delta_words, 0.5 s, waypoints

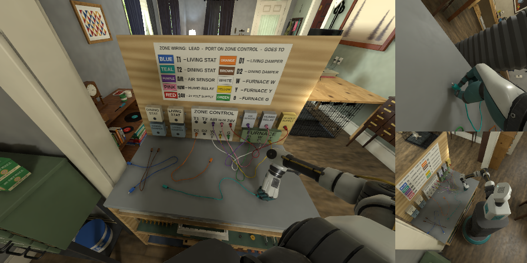R 317 680 324, -34 93 14, -21 7 -98, 1, tips 17 36 125, 16 58 126, 7 45 63, -10 43 56, -22 42 51. Base. Head -25 39. Camera 1556, 0 63 78, 100 0 0

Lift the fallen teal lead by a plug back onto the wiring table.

R left 1 down 8 near 1 tipaway 0 close 1t500513496i502488496m500500501r500500500l500500500 B500500500
